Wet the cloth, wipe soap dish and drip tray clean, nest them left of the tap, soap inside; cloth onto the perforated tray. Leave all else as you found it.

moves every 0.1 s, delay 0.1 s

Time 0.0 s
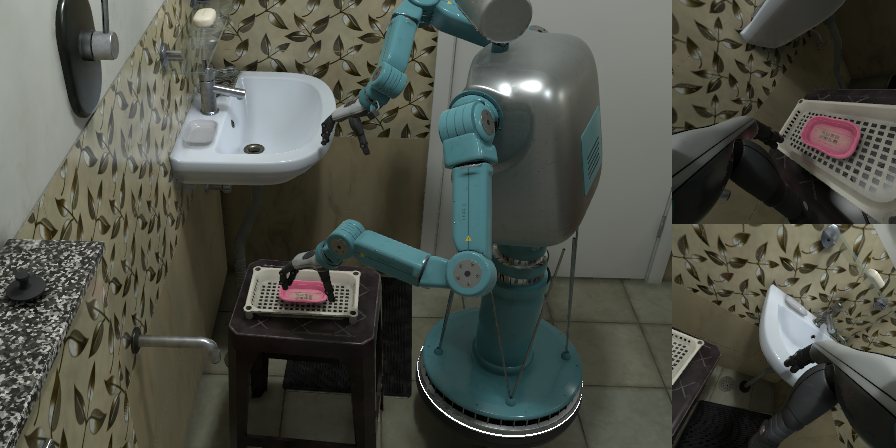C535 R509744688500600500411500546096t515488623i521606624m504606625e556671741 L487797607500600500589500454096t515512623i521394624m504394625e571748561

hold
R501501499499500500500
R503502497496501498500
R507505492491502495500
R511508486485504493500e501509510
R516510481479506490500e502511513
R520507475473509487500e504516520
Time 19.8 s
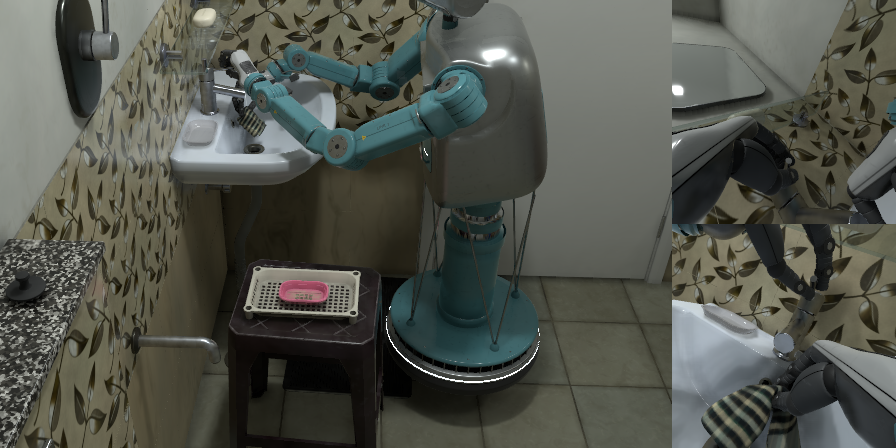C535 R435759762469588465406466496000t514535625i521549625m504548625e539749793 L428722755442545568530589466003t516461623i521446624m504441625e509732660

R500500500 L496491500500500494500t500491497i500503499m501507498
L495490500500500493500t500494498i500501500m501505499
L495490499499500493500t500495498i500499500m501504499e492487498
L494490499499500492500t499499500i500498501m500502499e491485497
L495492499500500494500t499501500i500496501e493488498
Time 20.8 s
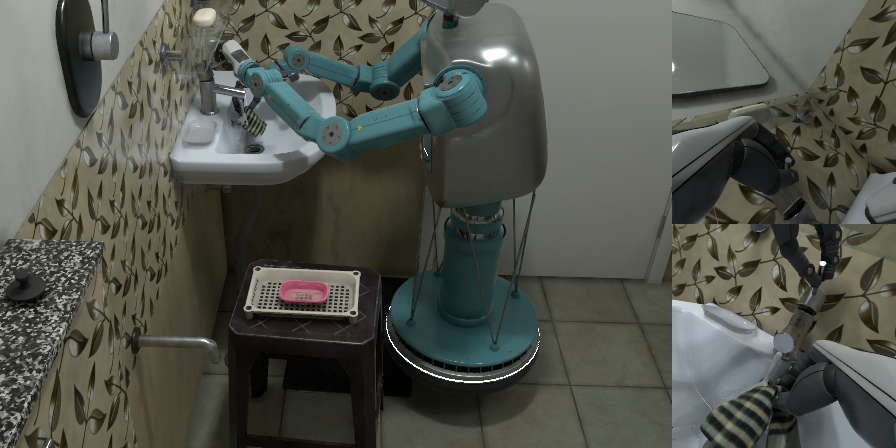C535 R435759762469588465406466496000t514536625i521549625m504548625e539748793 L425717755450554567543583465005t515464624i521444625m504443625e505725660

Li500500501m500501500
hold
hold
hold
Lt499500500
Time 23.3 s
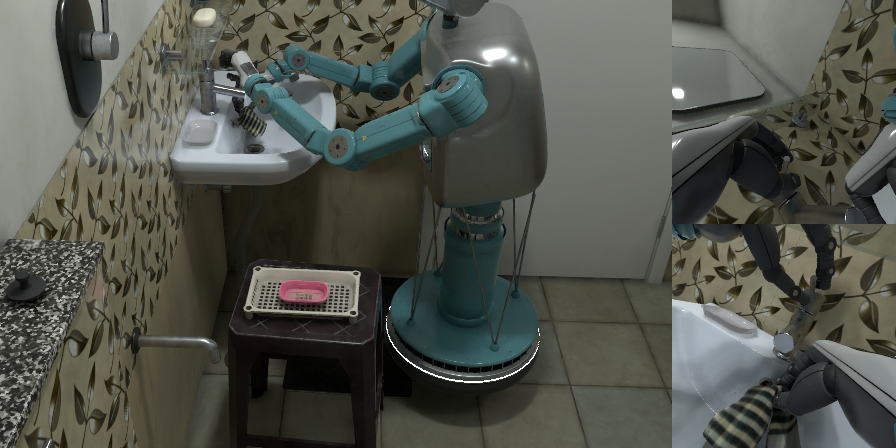C535 R435759762469588465406466496000t514536625i521549625m504548625e539749793 L428723755441544567528590466021t515471624i521435625m504434625e510732660

Lm500501500
Lm500502501
hold
hold
R508494503501500501500 L507494491t500506500i500494500m500495500
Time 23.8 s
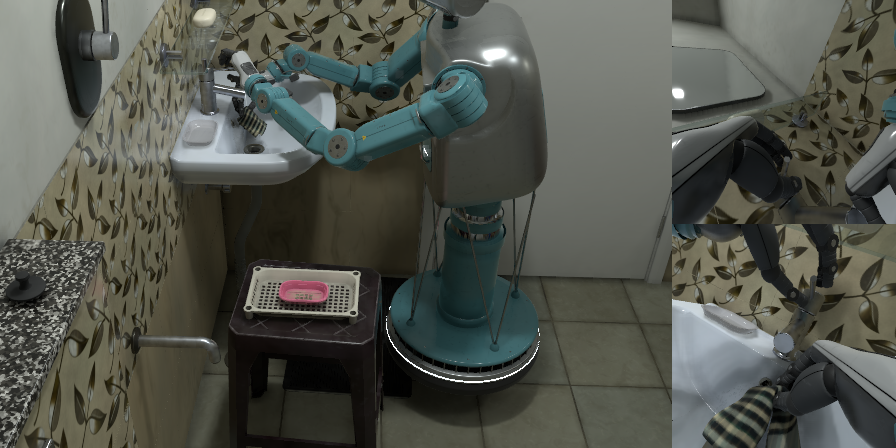C535 R435759762469588465406466496000t514536625i521549625m504548625e539749793 L428722755441544568528590466026t515473624i521433626m504432625e510732660

R516487508503500502500 L515487481500500499500t500503500i500497500m500498500e503514477
R525478511505501503500 L522482472500500498500t500507500i500493500m500493500e503515466
R527471510505502504500 L523481466499500497500t500510500i500489500m500489500
R523464502503504508500 L521485458498500494500t500515500i500485500m500484500
R515458493502506511500 L519491451496501490500t500518500i500483500m500483500
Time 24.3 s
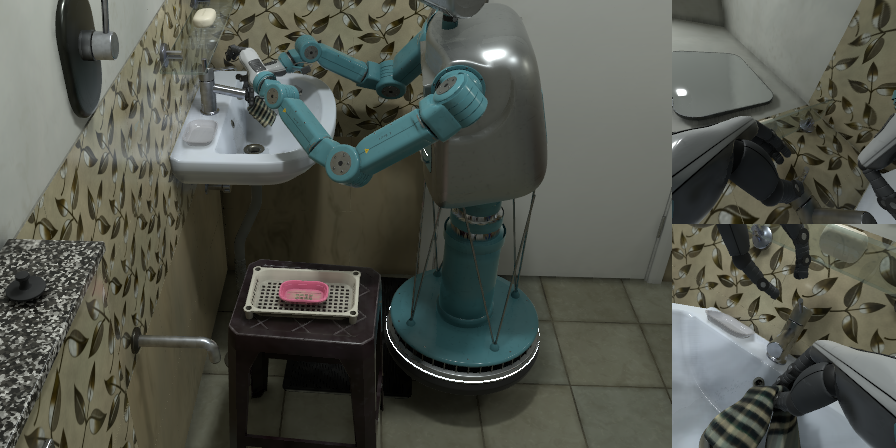C535 R444751766465589470408462495000t514536625i521549625m504548625e546750798 L436716744442546567531589465041t515481624i521425626m504425626e511738648

R508457487501507513500 L516497447495501488500t500519500i500482500m500483500
R504458485500508513500 L515499446494501487500t500515500i500486500m500486500
R502465486499507511500 L514499446493501486500
R501473489499505509500 L513499445493501486500
R501486494 L513500445494501486500
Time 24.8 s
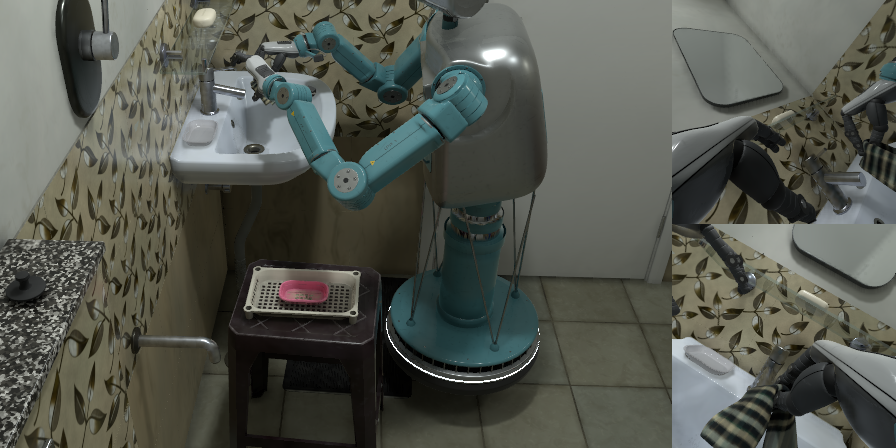C535 R448729760444579477418443505000t514536625i521549625m504548625e545752793 L445714717454563562547577457089t515505624i521401626m504401626e512732619

L513500445494501486500
L513499446494501487500
L512499447494501487500
L511499455495501488500
L508498465496501491500
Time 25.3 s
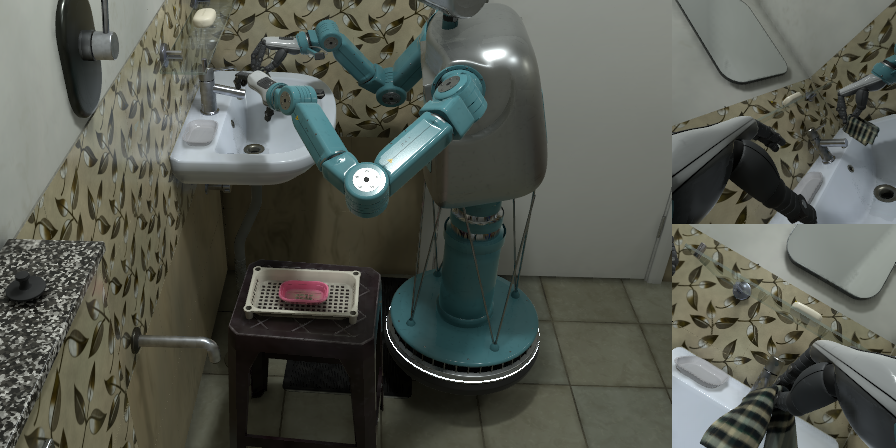C535 R448726759440577478420440507000t514536625i521549625m504548625e544753791 L453715688471578555563559450091t515506624i521400626m504400626e520718593

L504499480498501495500
hold
hold
hold
hold
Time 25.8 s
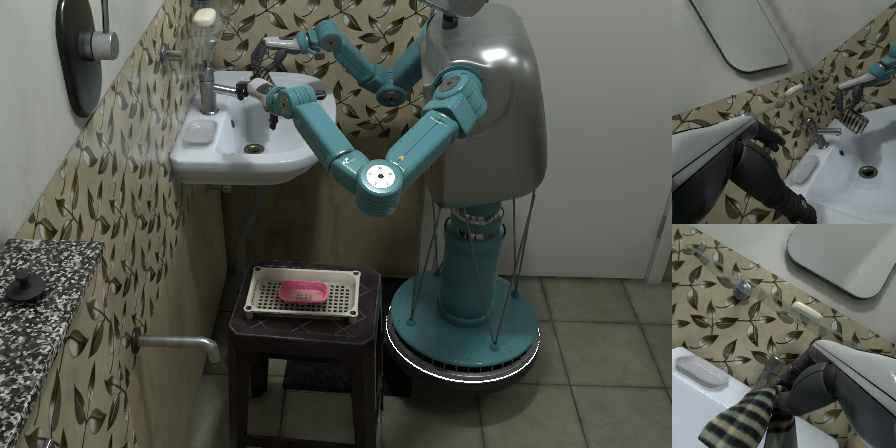C535 R448726759440577478420440507000t514536625i521549625m504548625e544753791 L456715679478582553567552447091t515506624i521400626m504400626e524713587

L500500500
B499505503
B497515510
R500499498 B494529520
B492542529
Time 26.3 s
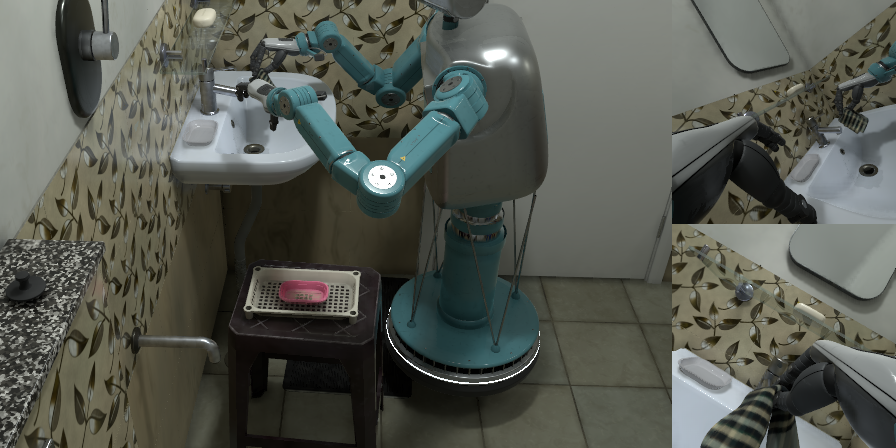C535 R447726755440577477420440506000t514536625i521549625m504548625e544753788 L456715675478582552568551448091t515506624i521400626m504400626e526713583

B490552536
B488557540
B487557540
B488554538
B490548534
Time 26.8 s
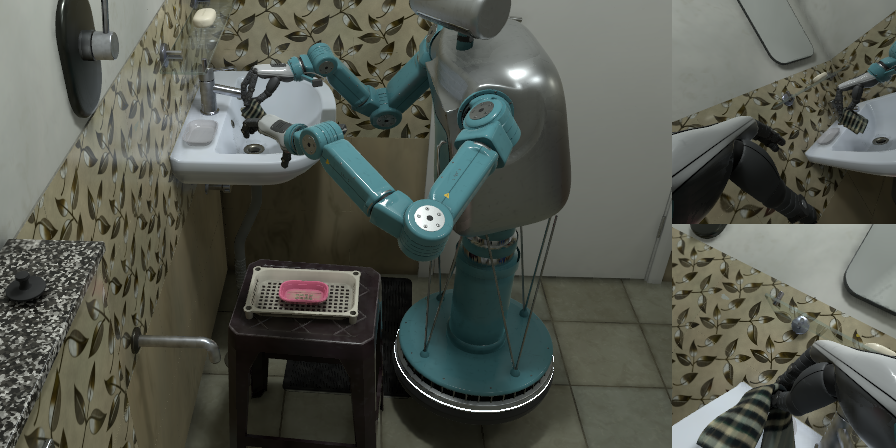C535 R446726705444577469420440495000t515536625i521549625m504548625e537753752 L466715627471582549574552457091t515506624i521400626m504400626e547713547

B493538527
B496524518
B498510507
hold
hold
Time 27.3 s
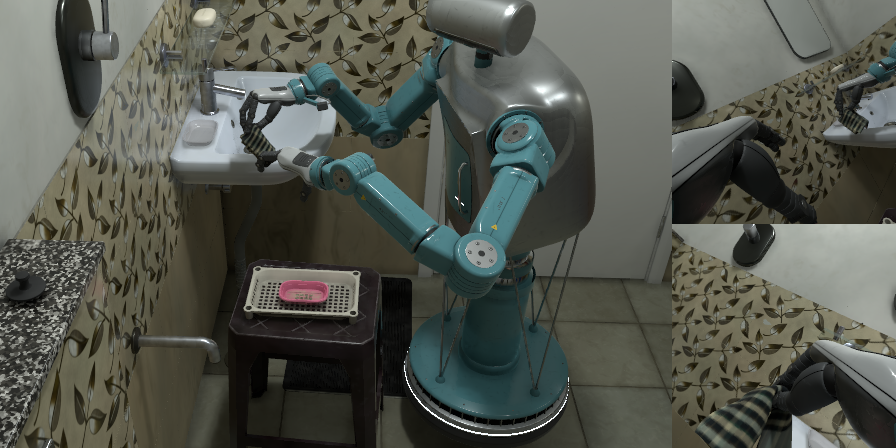C535 R449726674447577465421440488000t515536625i521549625m504548625e536753728 L476715598467582546578552464091t515506624i521400626m504400626e564713525

hold
hold
hold
hold
hold
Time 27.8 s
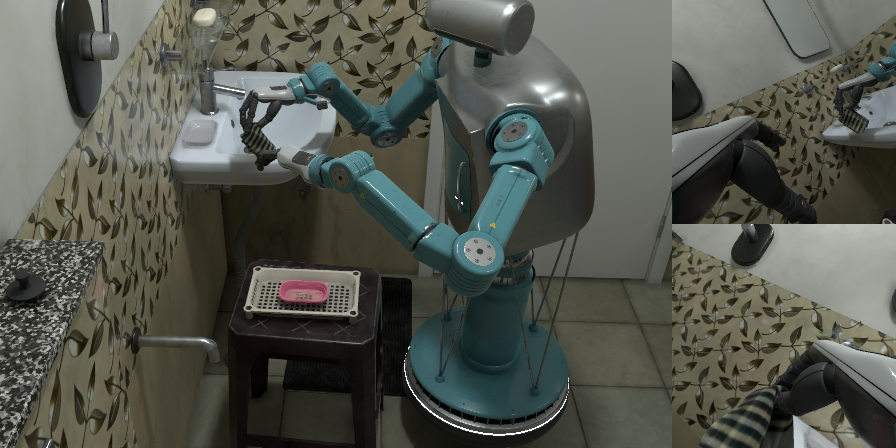C535 R449726675447577465421440489000t515536625i521549625m504548625e536753728 L475715599467582546578552464091t515506624i521400626m504400626e563713525

hold
hold
hold
hold
hold
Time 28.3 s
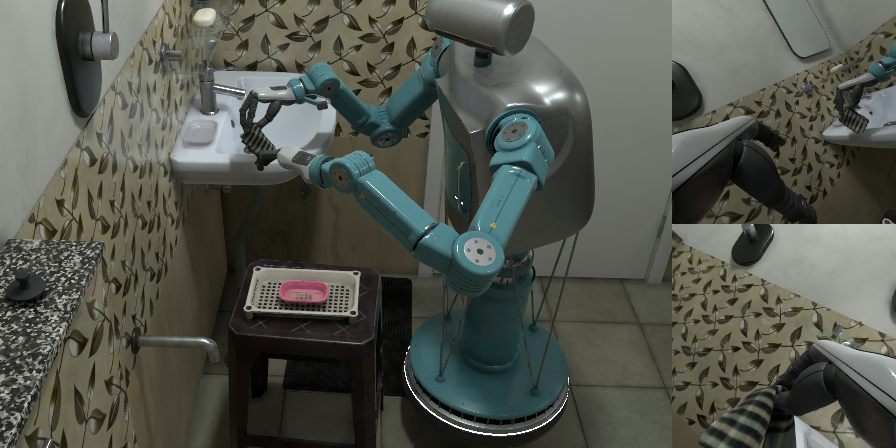C535 R449726675447577465421440489000t515536625i521549625m504548625e536753728 L475715599467582546578552464091t515506624i521400626m504400626e563713525

hold
hold
hold
hold
hold
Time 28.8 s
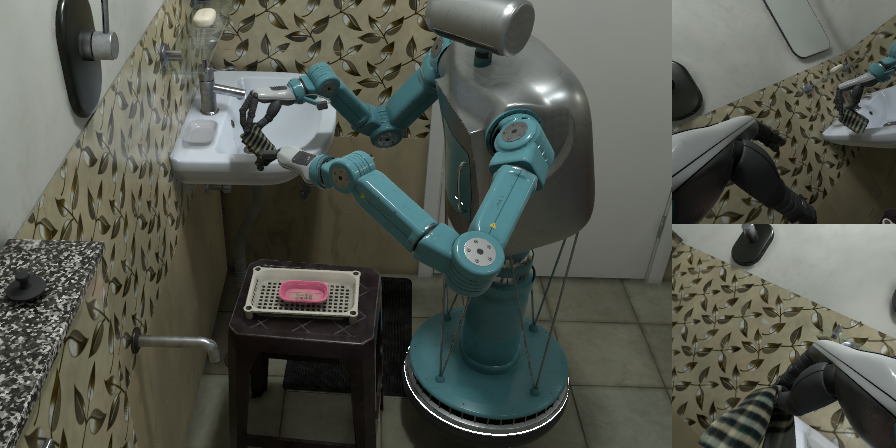C535 R449726675447577465421440489000t515536625i521549625m504548625e536753728 L475715599467582546578552464091t515506624i521400626m504400626e563713525

hold
hold
hold
R492501509502502497500
R483502519503505495500
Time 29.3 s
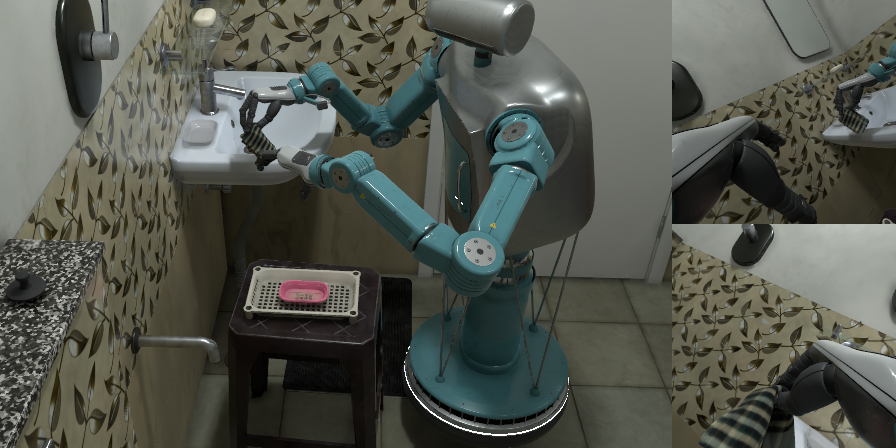C535 R449726675447577465421440489000t515536625i521549625m504548625e536753728 L475715599467582546578552464091t515506624i521400626m504400626e563713525

R474503528505508492500
R469504534507510490500
R466504538507510489500
R465505539507510489500
R465505539507511489500
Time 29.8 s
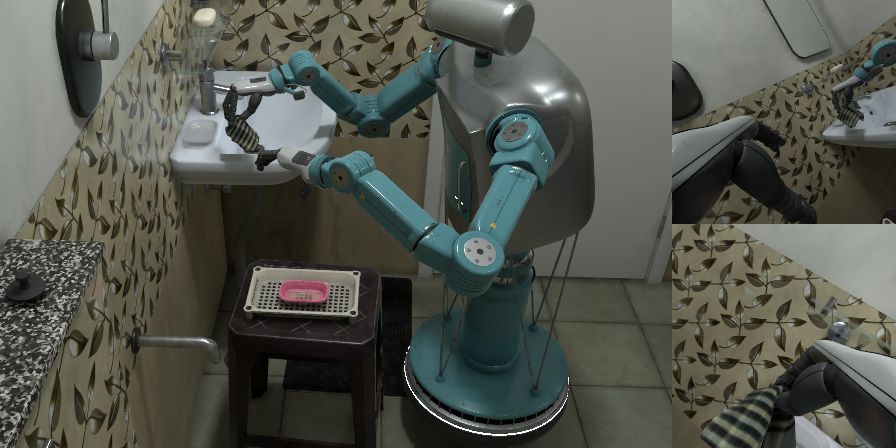C535 R436728690455587479412453495000t514536625i521549625m504548625e526745731 L475715599467582546578552464091t515506624i521400626m504400626e563713525

R464505539508511489500
R464504539508511489500
R465507538507511489500
R470519530506508491500
R475530520504506494500
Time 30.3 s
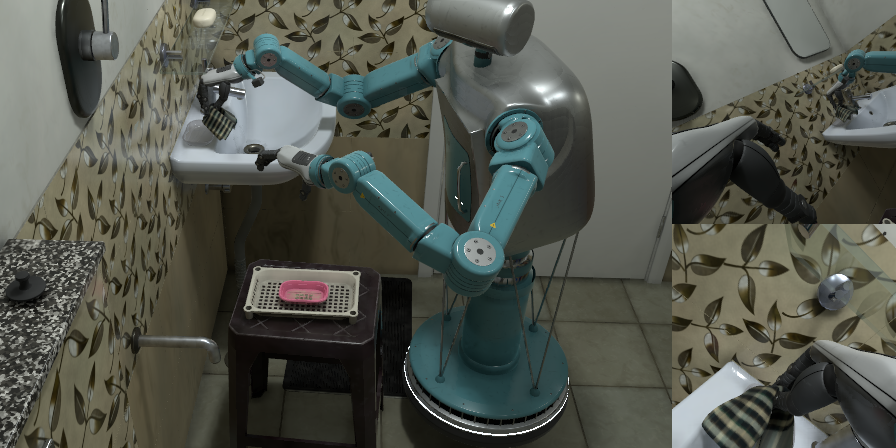C535 R418731711472596498404473508000t514536625i521549625m504548625e514730730 L475715599467582546578552464091t515506624i521400626m504400626e563713525

R483535510503503498500
R491533503
R497530500
R500524497
R506514487
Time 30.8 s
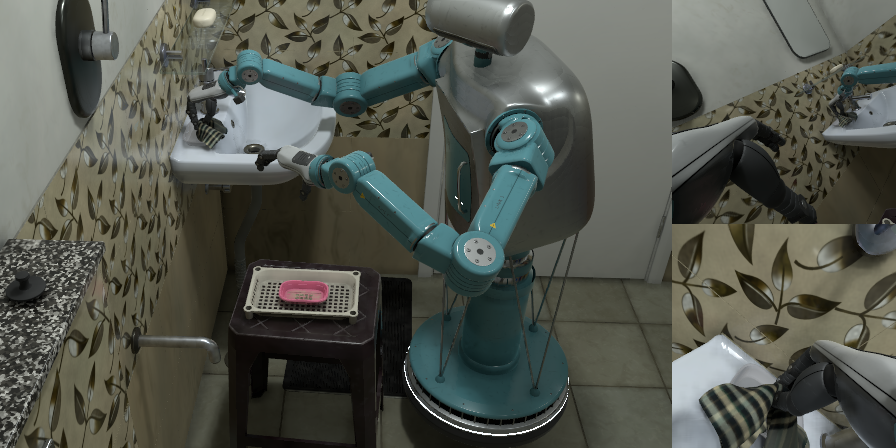C535 R411747717478597503403478512000t514536625i521549625m504548625e512729727 L475715599467582546578552464091t515506624i521400626m504400626e563713525

R510506477
R502503474
R489503479
R483503495
R484503514
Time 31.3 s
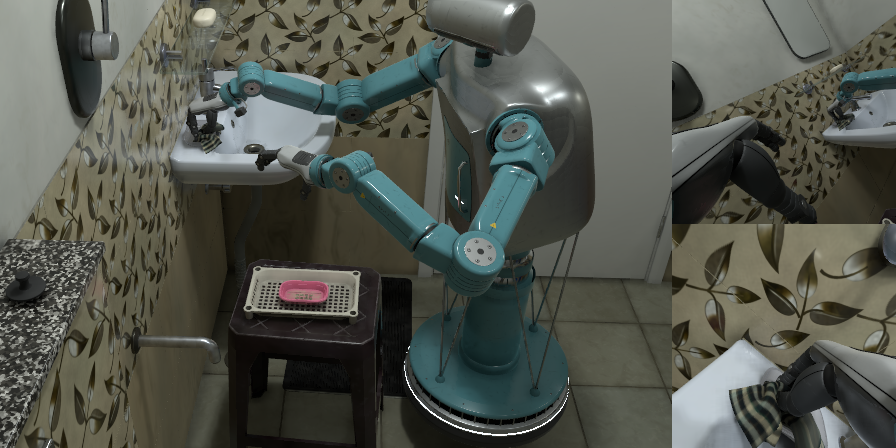C535 R411750708477597503403477512000t514536625i521549625m504548625e512731722 L476715599467582546577552464091t515506624i521400626m504400626e563713525

R491503536
R499503549
R509503544
R516503527
R519503505
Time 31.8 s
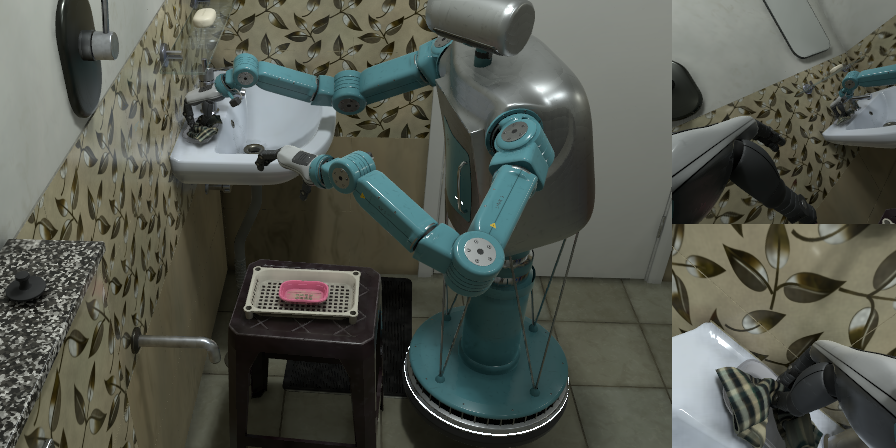C535 R408750724477597503403477512000t514536625i521549625m504549625e512727729 L476715599467582546577552464091t515506624i521400626m504400626e563713525

R517503486
R509503465
R500503452
R491503457
R485503472
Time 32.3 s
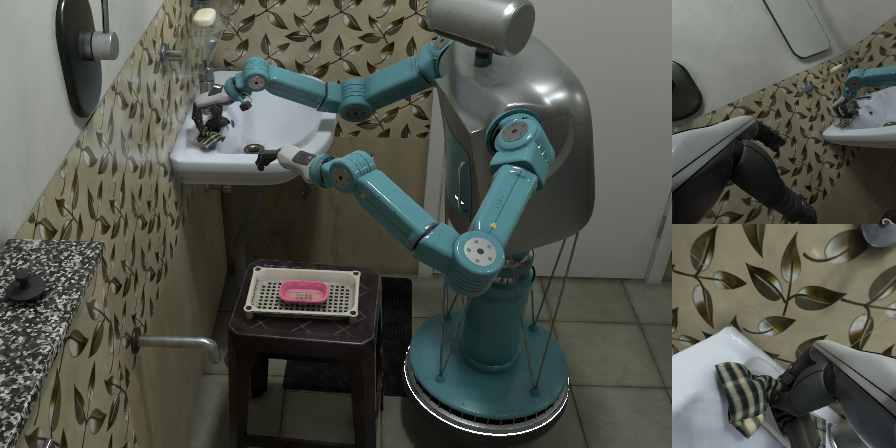C535 R414750714477597503404477512000t514536625i521549625m504549625e515733727 L476715599467582546578552464091t515506624i521400626m504400626e563713525

R482503494
R485503512
R497503523
R511503528
R519503529e515512527
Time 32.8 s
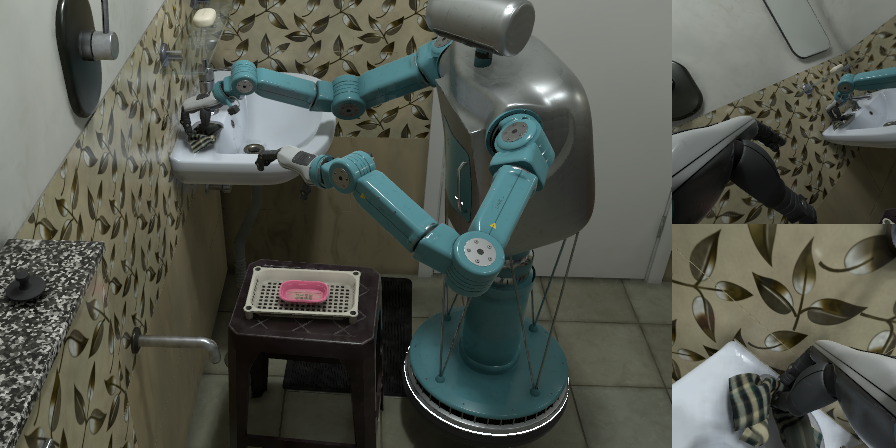C535 R408750712477597503403477512000t514536625i521549625m504548625e511728723 L476715599467582546578552464091t515506624i521400626m504400626e563713525

R518503528e515510526
R506503527
R492503522
R483503507
R482503488
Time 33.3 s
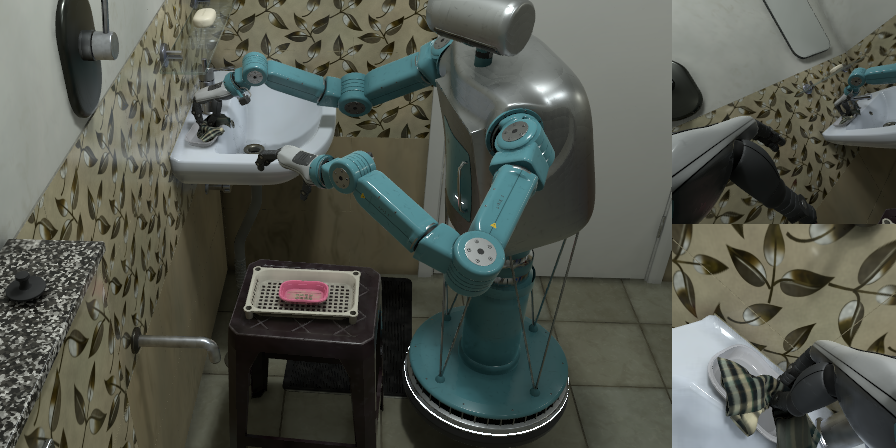C535 R412750726477597503403477512000t514536625i521549625m504548625e515730732 L476715599467582546577552464091t515506624i521400626m504400626e563713525

R487503466
R494503452
R504503456
R512503471
R517503493
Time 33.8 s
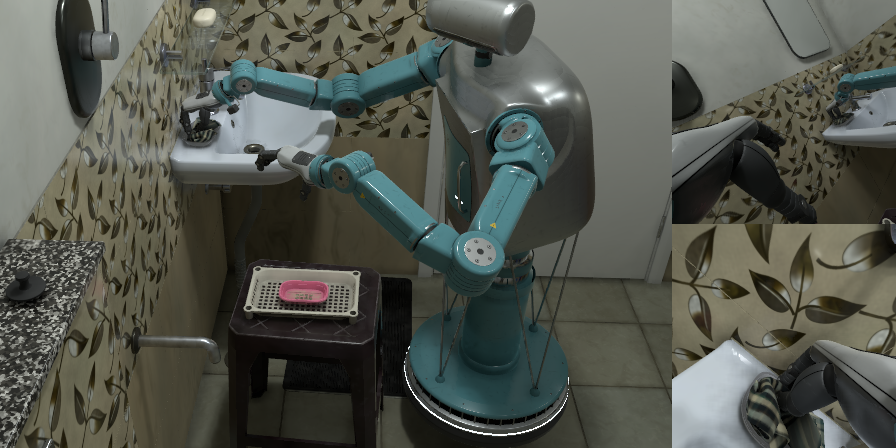C535 R408750710477597503403477512000t514536625i521549625m504548625e511728722 L475715599467582546578552464091t515506624i521400626m504400626e563713525

R518503512
R514503534
R507503548
R496503544
R488503529
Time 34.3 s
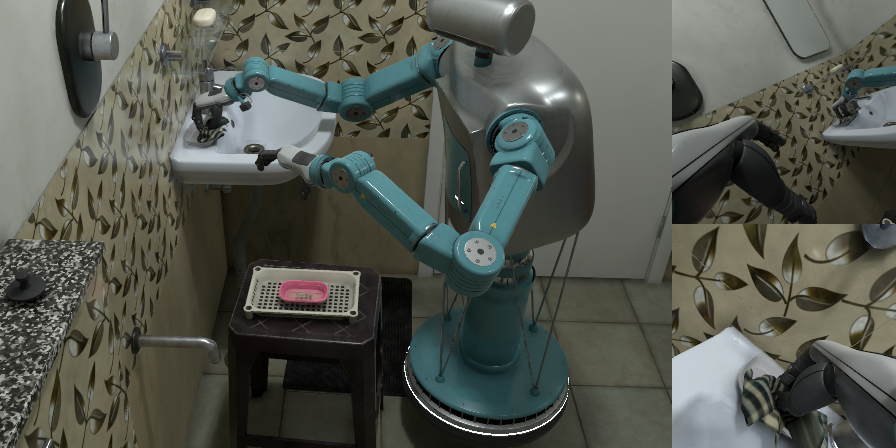C535 R414750719477597503404477512000t514536625i521549625m504548625e516733730 L476714599467582546577552464091t515506624i521400626m504400626e563713525

R483503507
R482503488
R486503466
R494503453
R504503456
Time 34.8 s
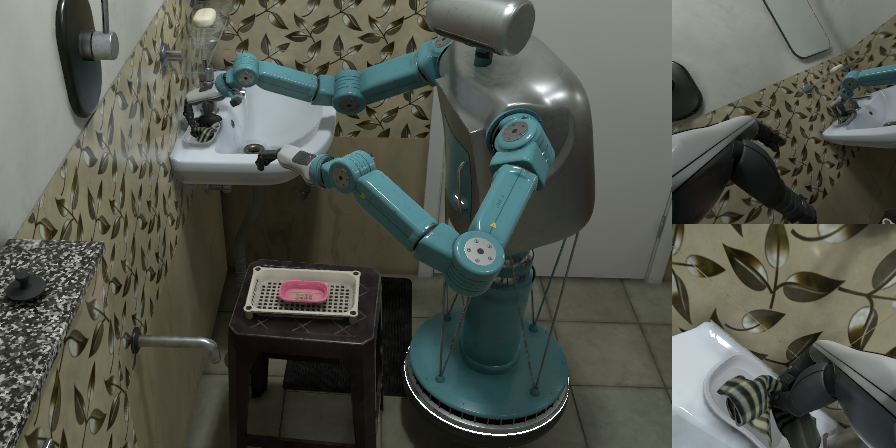C535 R407750720477597503403477512000t514536625i521549625m504548625e511727726 L476715599467582546578552464091t515506624i521400626m504400626e563713525

R512503471
R517503493
R517503510
R506503523
R493503529
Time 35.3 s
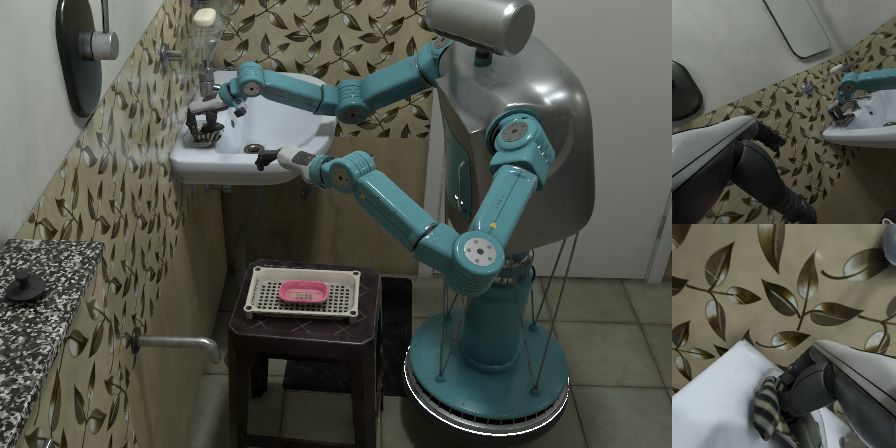C535 R413750709477597503404476512000t514536625i521549625m504548625e514732724 L476715599467582546577552464091t515506624i521400626m504400626e563713525

R485503531
R486503530
R498503527
R511503521
R517503505
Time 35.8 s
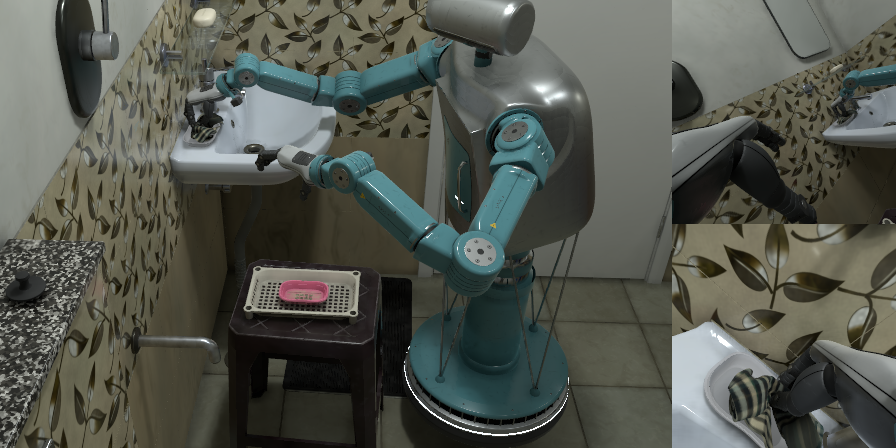C535 R409750724477597503403477512000t514536625i521549625m504548625e512728729 L475715599467582546578552464091t515506624i521400626m504400626e563713525

R516503487e509512505
R509503465
R501503452
R491503456
R484503472
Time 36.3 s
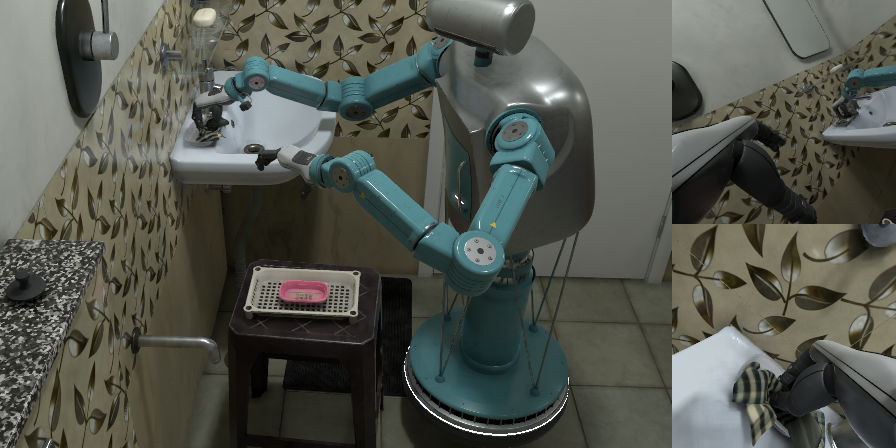C535 R414750714477597503404477512000t514536625i521549625m504548625e515733728 L476715599467582546578552464091t515506624i521400626m504400626e563713525

R482503495
R484503514
R491503535
R500503548
R510503544
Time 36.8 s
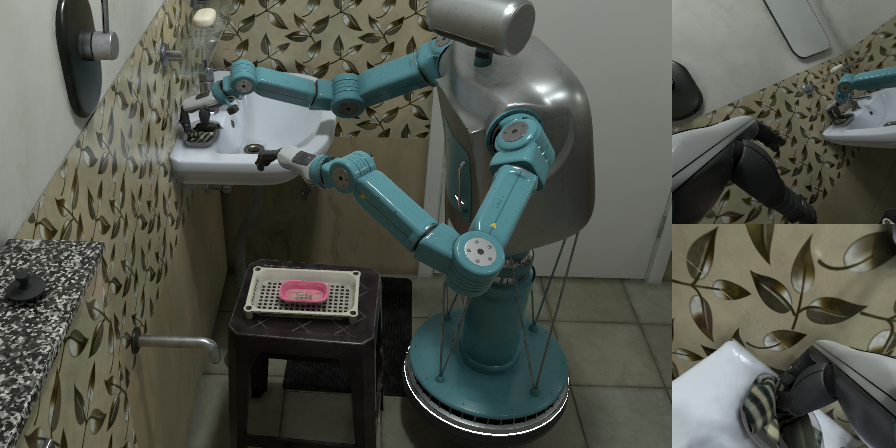C535 R407750714477597503403477512000t514536625i521549625m504548625e510726724 L476715598467582546578552464091t515506624i521400626m504400626e563713525

R516503528
R518503505
R517503489
R511503488
hold
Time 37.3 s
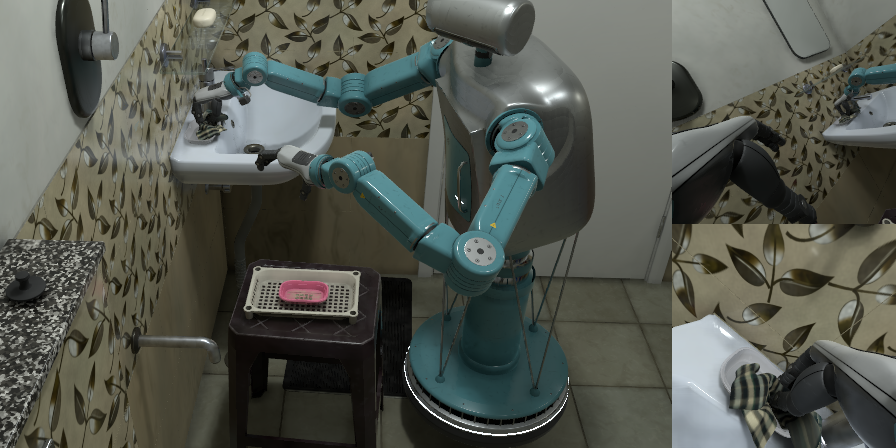C535 R414750724477597503404477512000t514536625i521549625m504549625e516732732 L476715599467582546577552464091t515506624i521400626m504400626e563713525

hold
R500503499
hold
R499503487
R498503464
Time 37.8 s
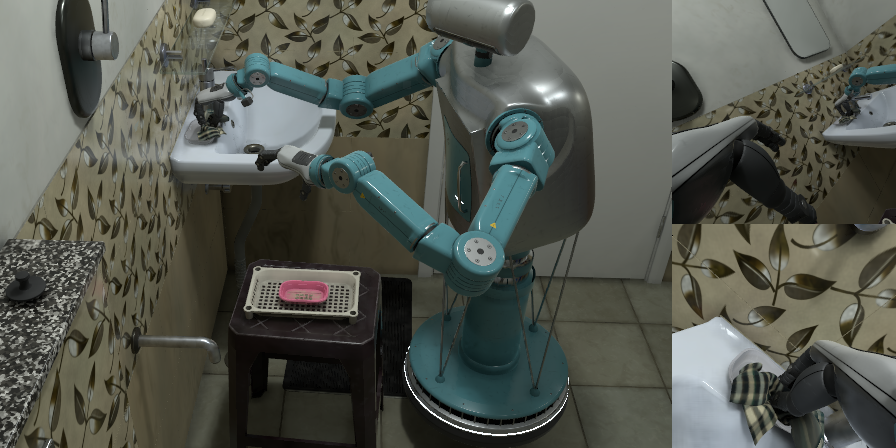C535 R415750723477597503404477512000t514536625i521549625m504549625e517732732 L476715599467582546577552464091t515506624i521400626m504400626e563713525

R494503454
R487503463
R483503484
R482503504
R491503519
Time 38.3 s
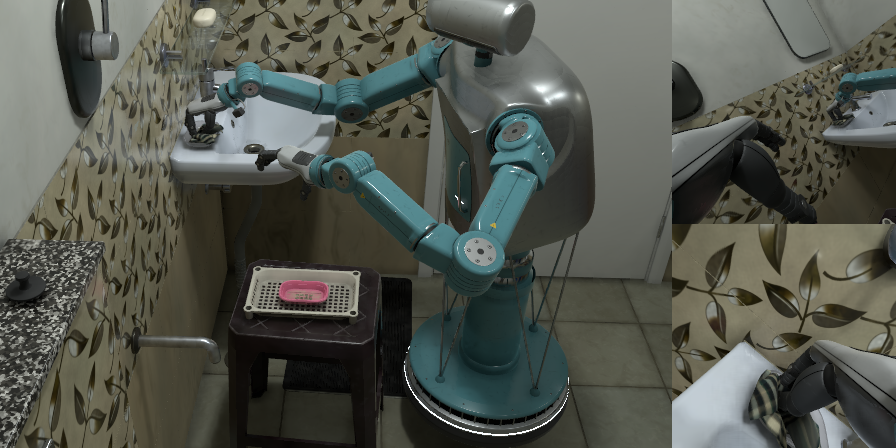C535 R410750708477597503403477512000t514536625i521549625m504549625e512730722 L476715599467582546578552464091t515506624i521400626m504400626e563713525

R505503526
R516503529
R520503529
R512503528
R498503526
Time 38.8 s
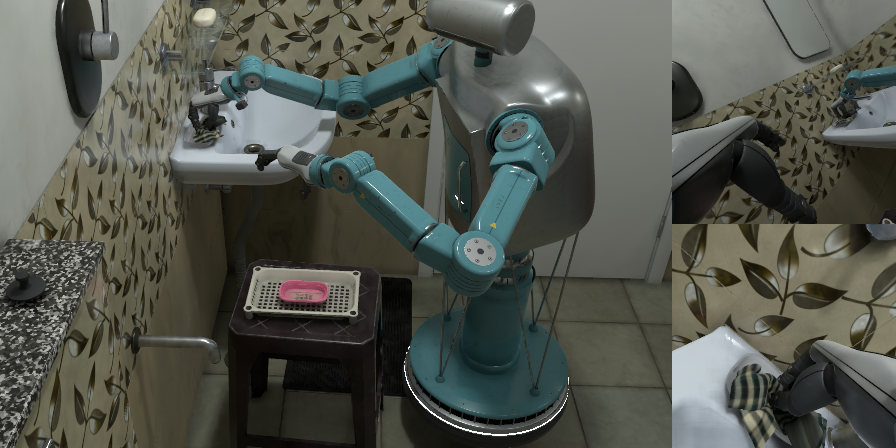C535 R413750720477597503404477512000t514536625i521549625m504549625e515731729 L476715599467582546577552464091t515506624i521400626m504400626e563713525

R487503515
R482503498
R484503476
R490503457
R499503452
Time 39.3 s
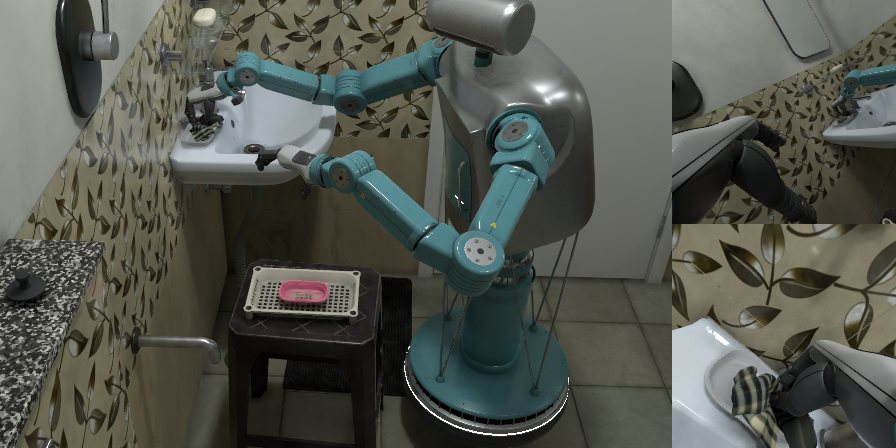C535 R408750722477597503403477512000t514536625i521549625m504549625e512727728 L476715599467582546578552464091t515506624i521400626m504400626e563713525

R508503462
R515503482e507513501
R519503502
R516503524
R510503543
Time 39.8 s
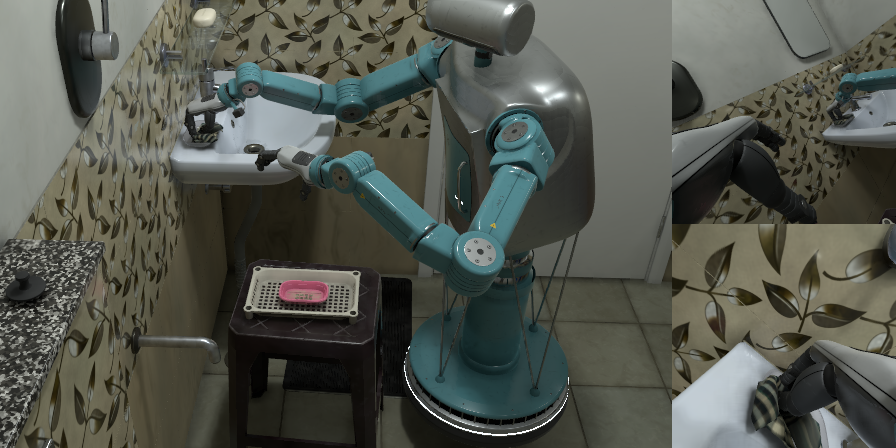C535 R412750709477597503404477512000t514536625i521549625m504549625e513731724 L476715599467582546578552464091t515506624i521400626m504400626e563713525

R501503547
R492503538
R486503519
R482503498
R484503476
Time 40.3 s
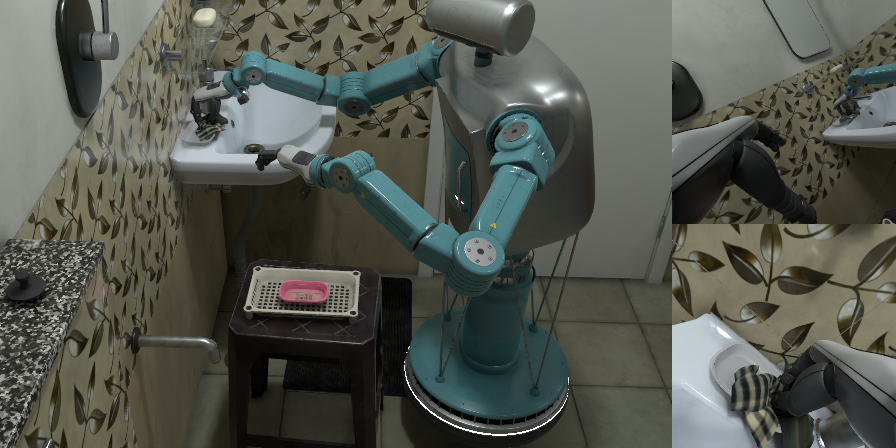C535 R411750726477597503403477512000t514536625i521549625m504549625e514729732 L476714599467582546577552464091t515506624i521400626m504400626e563713525

R489503457
R499503453
R509503462
R516503481
R518503501
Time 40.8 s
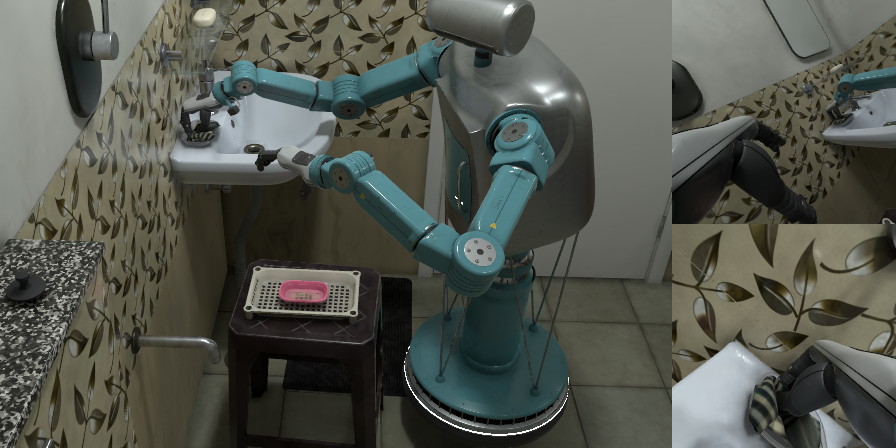C535 R408750709477597503403477512000t514536625i521549625m504549625e511728722 L476715599467582546578552464091t515506624i521400626m504400626e563713525

R511503518
R498503527
R488503530
R484503531t505537482
R492503529
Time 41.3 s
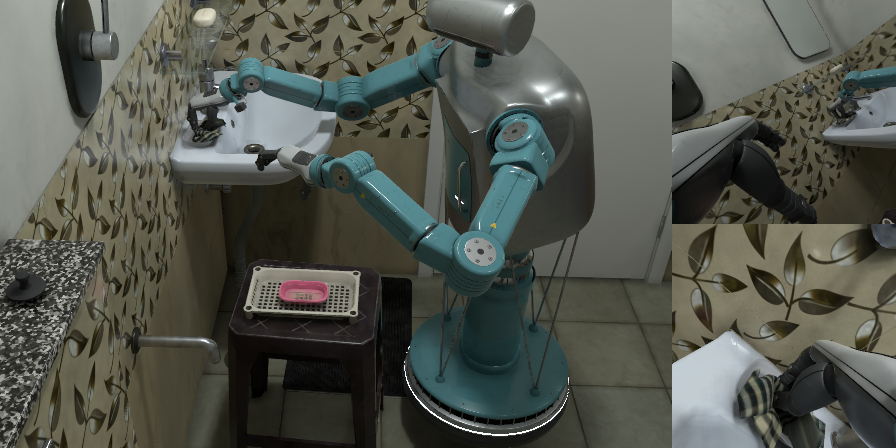C535 R411750717477597503403477512000t514536625i521549625m504549625e513730727 L476714599467582546577552464091t515506624i521400626m504400626e563713525

R506503526
R515503514
R518503496
R513503475
R505503456
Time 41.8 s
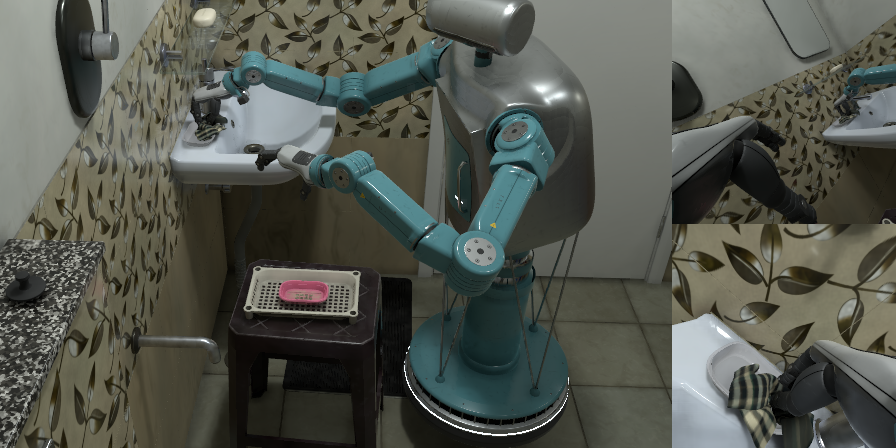C535 R413750725477597503404477512000t514536625i521549625m504549625e516731732 L476715599467582546577552464091t515506624i521400626m504400626e563713525

R495503452
R487503463
R483502484
R483502505
R487502525
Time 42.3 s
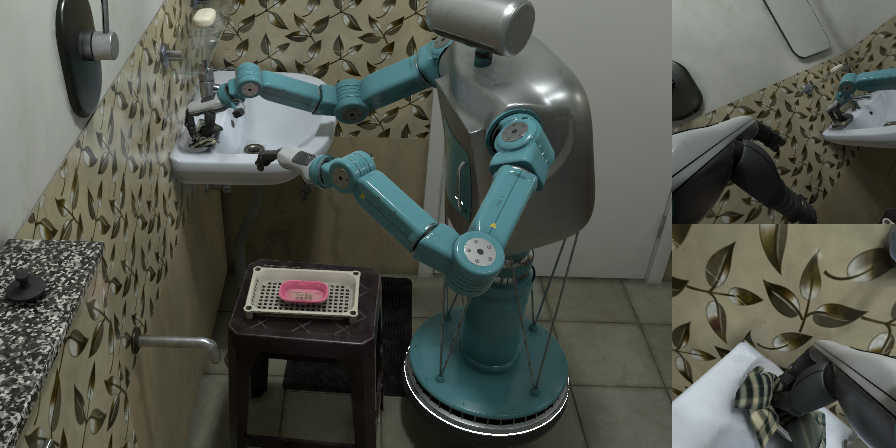C535 R410750708477597503403477512000t514536625i521549625m504549625e512730722 L476715599467582546578552464091t515506624i521400626m504400626e563713525

R495502544
R505502548
R513503537e512507528
R517503516
R518503496
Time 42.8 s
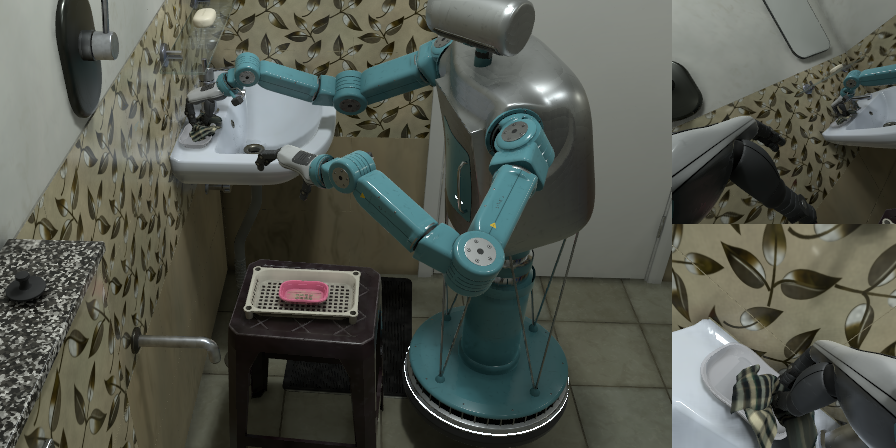C535 R409750725477597503403477512000t514536625i521549625m504549625e513728730 L476715599467582546577552464091t515506624i521400626m504400626e563713525

R514503481
R506503474
R501503477
R500503487
hold
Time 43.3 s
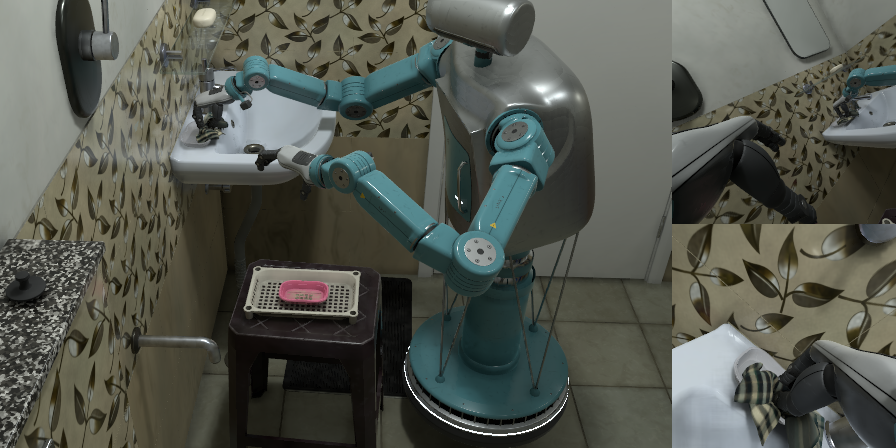C535 R414750718477597503404477512000t514536625i521549625m504549625e516732730 L476715599467582546578552464091t515506624i521400626m504400626e563713525

R500503499
hold
hold
hold
hold
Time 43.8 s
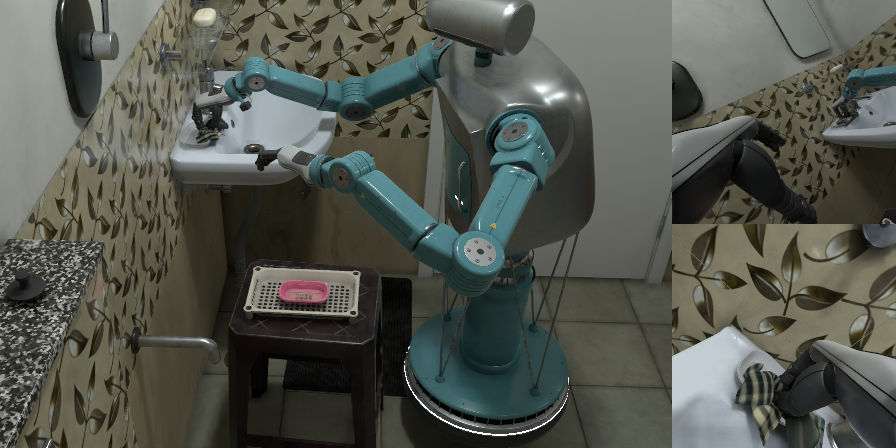C535 R414750717477597503404477512000t514536625i521549625m504549625e516732729 L476715599467582546577552464091t515506624i521400626m504400626e563713525

R501490499
R503475499
R508460495t505534484i497477488m501490494
R515457490t504527489i498482492m501492496
R525466479500497505500t503521492i498486494m501494497
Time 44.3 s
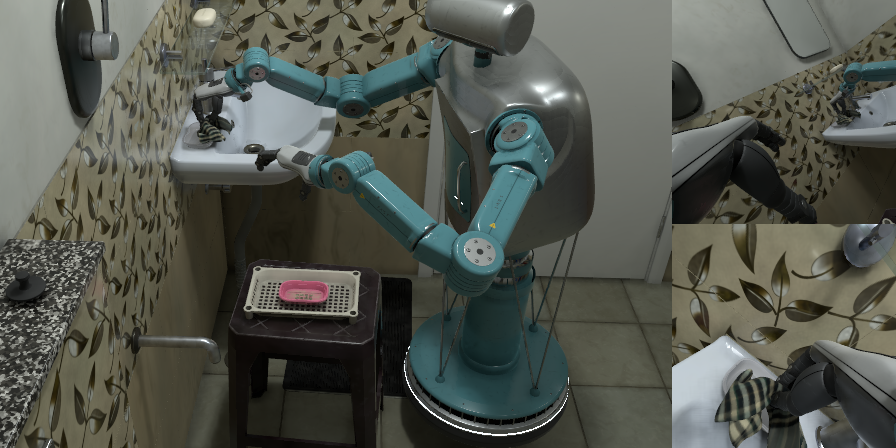C535 R416741716477597503403477512000t514536625i521549625m504548625e514730730 L475715599467582546578552464091t515506624i521400626m504400626e563713525

R533478468500494510500t503525490i498484492m501493496
R538489461500492514500t504529488i498482491m500492495
R539495458500490515500t504532486i497480490m500491495
R538502456500490515500t504534484i496478488m501489494
R536507455500490513500t505537482i496475487
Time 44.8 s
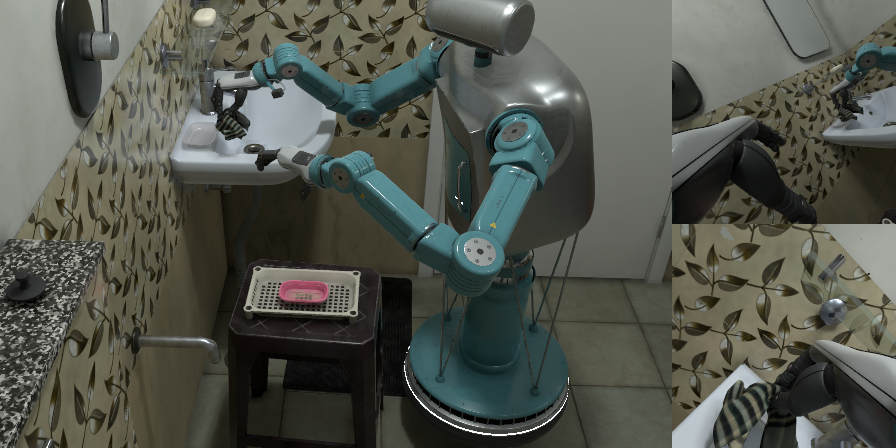C535 R432730700459591500409459502000t514536625i522550625m504549625e522740731 L475715599467582546578552464091t515506624i521400626m504400626e563713525

R534514455499490510500
R531521456499490508500e525521496
R526528458500490505500t504534484i496478488m503491495e523519495
R522533460500491502500t504529488i497481491m503493496e521517491
R519536461499492499500t503528488i497482491
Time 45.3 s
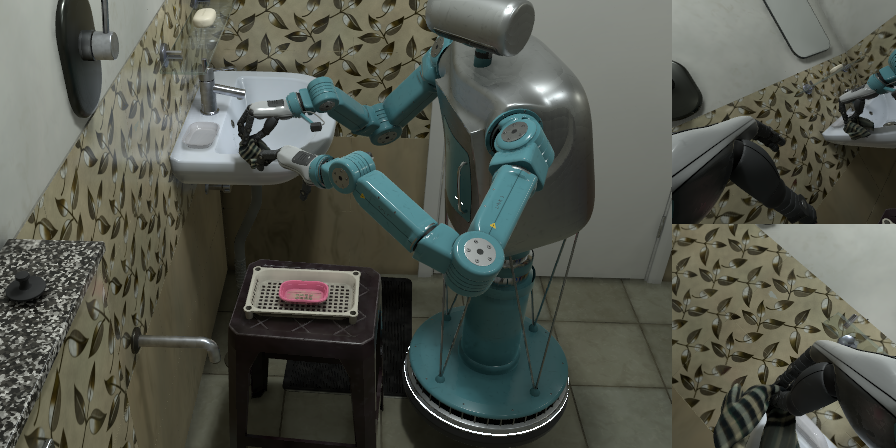C535 R448737677444583491418444487000t515536625i522549625m502547625e535752729 L475715599467582546578552464091t515506624i521400626m504400626e563713525

R518537462499492498500t502521493i498486494m501495497
R519538463500491498500t502520493i498487494
R520538464501491497500
R521539467501492495500t502521492
R523540469502492493500t502519493i495488495
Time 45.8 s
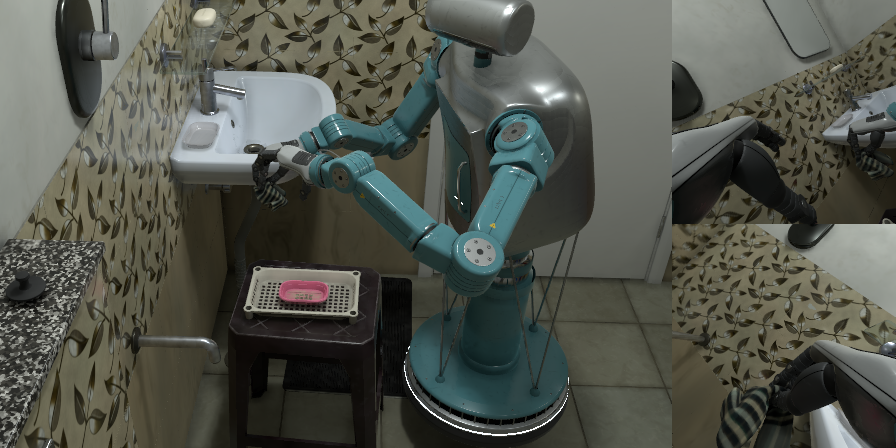C535 R458757656449584483420446475000t515537625i524549625m504549625e545759722 L475715599467582546578552464091t515506624i521400626m504400626e563713525

R525542474504492491500t503521492i496486494
R527542478506492489500
R529542482507492487500t504524490i499482492m501493496e503501497
R529540484507493485500t503519493i500486494m501494497e500500496
R524535488506494487500t504523492i499484493
